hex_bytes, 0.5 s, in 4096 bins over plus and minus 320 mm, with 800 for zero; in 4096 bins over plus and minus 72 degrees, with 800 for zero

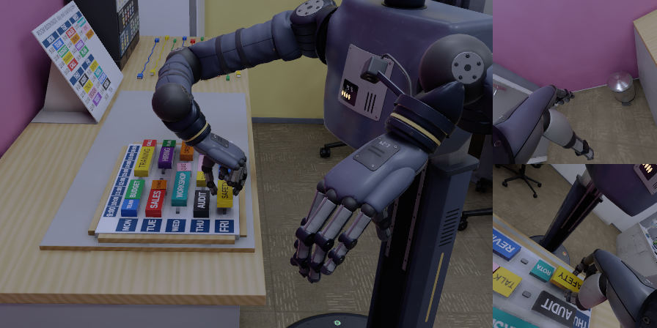R -25 568 977, -1 100 0, 100 1 2, 16, tips 15 25 124, 15 67 125, 6 45 63, -10 43 56, -22 42 51. L 122 361 505, 0 100 0, 88 0 48, 96, tips 15 12 123, 21 -106 124, 4 -106 125, -13 -107 122, -28 -104 102. Base. Camera 638, 1 46 89, 100 -3 0

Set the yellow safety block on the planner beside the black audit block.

8027F888D800800800FD6800800800800800800800800800800800800800800800800800800800800800000800800800800800800800800800800800800800800800800800800
